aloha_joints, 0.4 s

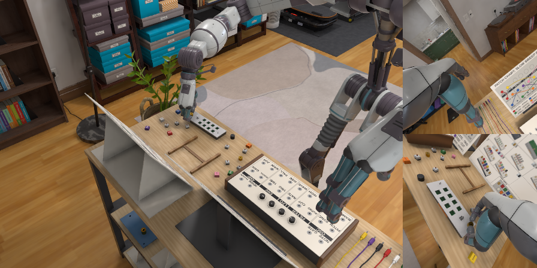R joints 49 61 -49 99 69 -58 -10, 631 -362 23, -15 -12 -98, 77 61 -19, 6, tips 24 39 133, 26 77 136, 9 55 79. L joints 99 64 -60 88 73 -80 20, 771 488 483, 0 0 -100, -100 0 0, 119, tips 22 14 152, 30 -130 154, 6 -130 154. Torso joints 534. Base. Camera 1186 669 936, -38 -65 -66, -86 52 -1
[1.724, 1.117, -1.039, 1.533, 1.271, -1.404, 0.355, 1.00, 0.022, 0.014, 0.152, 0.030, -0.130, 0.154, 0.006, -0.130, 0.154, 0.852, 1.065, -0.859, 1.733, 1.205, -1.008, -0.172, 0.05, 0.024, 0.039, 0.133, 0.026, 0.077, 0.136, 0.009, 0.055, 0.079, 0.534, 0.000, 0.000, 0.000]

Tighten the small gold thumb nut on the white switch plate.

[1.724, 1.116, -1.039, 1.532, 1.271, -1.404, 0.355, 1.00, 0.022, 0.014, 0.152, 0.030, -0.130, 0.154, 0.006, -0.130, 0.154, 0.933, 1.004, -0.888, 1.603, 1.478, -1.168, -0.877, 0.05, 0.024, 0.040, 0.133, 0.025, 0.078, 0.137, 0.009, 0.055, 0.079, 0.534, 0.000, 0.000, 0.000]
